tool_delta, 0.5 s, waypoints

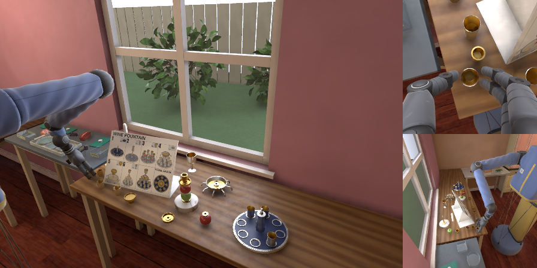R -681 857 1278, 27 94 22, 65 0 -76, 48, tips 0 -36 177, 15 34 178, -15 34 178. Base. Camera 898, -2 44 90, 100 4 0

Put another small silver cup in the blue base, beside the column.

R499500501500500500480t500510500i500492500m500492500 B500500500
